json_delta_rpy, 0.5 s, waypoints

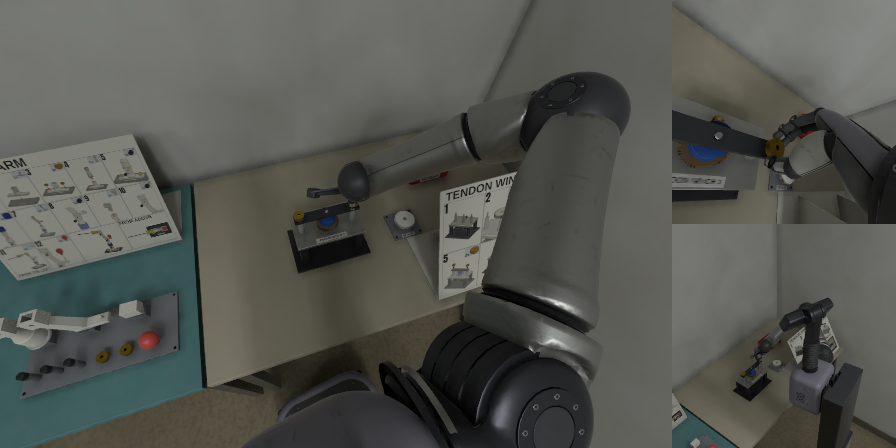R 492 -245 172, -2 1 -100, 82 -57 -2, 22, tips 11 20 104, 20 55 106, 5 55 106, -8 36 47. Base. Head -24 57. Camera 114 -31 742, 49 -22 -84, -41 -91 0

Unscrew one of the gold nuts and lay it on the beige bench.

{"arm": {"position": {"x": 0.5, "y": -0.1, "z": 0.2}, "rotation": {"roll": -1.2, "pitch": -0.3, "yaw": -70.9}, "grip": 0.48, "thumb": {"thumb_x": 1.0, "thumb_y": -7.0, "thumb_z": 0.0}, "index": {"index_x": 0.0, "index_y": 9.0, "index_z": 0.0}, "middle": {"middle_x": 0.0, "middle_y": 10.0, "middle_z": -0.9}, "ring": {"ring_x": 0.1, "ring_y": -1.9, "ring_z": 6.7}}, "base": {"forward": -0.1, "left": -0.1, "turn_left": 0.0}, "head": {"pan": 0.0, "tilt": -0.1}}
